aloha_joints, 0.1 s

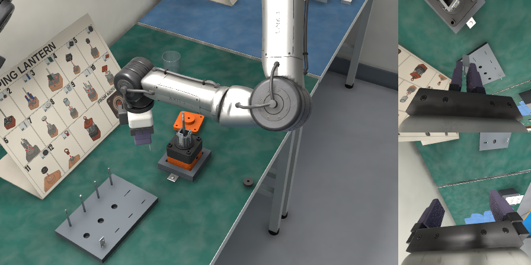R joints 47 16 -37 86 41 -115 38, 576 -150 359, 0 0 -100, 0 100 0, 94. L joints 41 25 -94 112 39 -86 38, 283 38 156, 0 0 -100, 80 60 0, 13. Torso joints 586. Base. Camera 1008 584 1046, -63 -34 -70, -47 88 -1
[0.717, 0.428, -1.642, 1.962, 0.684, -1.501, 0.667, 0.14, 0.823, 0.288, -0.650, 1.507, 0.720, -2.010, 0.669, 1.00, 0.586, 0.000, 0.000, 0.000]

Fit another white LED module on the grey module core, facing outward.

[0.778, 0.418, -1.789, 2.057, 0.670, -1.490, 0.406, 0.00, 0.823, 0.288, -0.650, 1.507, 0.719, -2.008, 0.668, 1.00, 0.587, 0.000, 0.000, 0.000]
